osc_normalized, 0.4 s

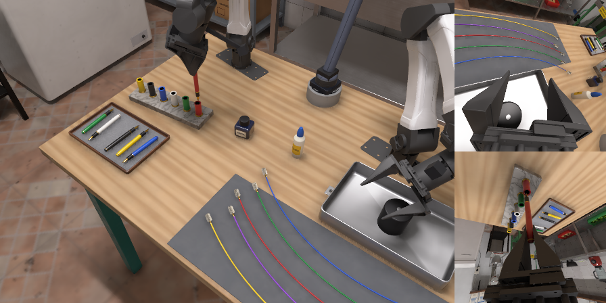R 335 -185 174, 34 -28 -90, 62 78 0, 11. L 297 352 123, 73 -40 -56, -32 -92 24, 75. Camera 794 491 766, -42 -51 -75, -75 66 -3

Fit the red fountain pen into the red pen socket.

[0.007, 0.001, -0.087, 0.006, -0.018, 0.000, 0.85, 0.000, 0.000, 0.000, 0.000, 0.000, 0.000, -1.00]
